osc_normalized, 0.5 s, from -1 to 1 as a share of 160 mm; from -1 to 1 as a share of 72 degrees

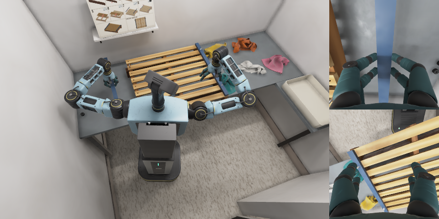R 363 -349 315, 0 0 -100, 0 100 0, 112, tips 19 -66 131, 19 66 131, -19 66 131, -19 -66 131. L 410 381 147, -1 0 -100, -36 93 0, 23, tips 18 20 129, 19 -19 130, -19 -19 130, -19 20 130. Base. Camera -395 -27 1245, 47 -1 -88, 2 -100 2

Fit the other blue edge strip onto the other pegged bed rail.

[0.001, -0.002, -0.001, 0.000, 0.000, 0.000, -1.00, 0.000, 0.000, 0.000, 0.000, 0.000, 0.000, 0.000, 0.000, 0.000, 0.000, 0.000, 0.000, 0.098, -0.672, 0.254, -0.003, 0.001, 0.031, 0.85, 0.000, 0.000, 0.000, 0.000, 0.000, 0.000, 0.000, 0.000, 0.000, 0.000, 0.000, 0.000, 0.000, 0.000, 0.000]
